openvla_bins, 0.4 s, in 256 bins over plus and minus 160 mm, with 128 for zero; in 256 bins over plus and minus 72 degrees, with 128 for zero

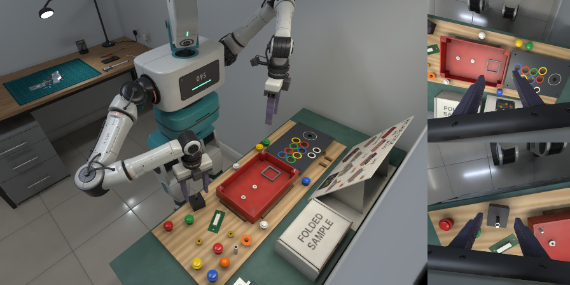R -67 192 984, 4 74 67, 89 -33 31, 70. L 216 -100 969, 3 74 67, 42 -62 67, 61. Base. Camera 1681, -4 -74 -67

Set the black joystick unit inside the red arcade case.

128 128 128 128 128 128 139 174 149 184 127 114 115 122 128 128 128
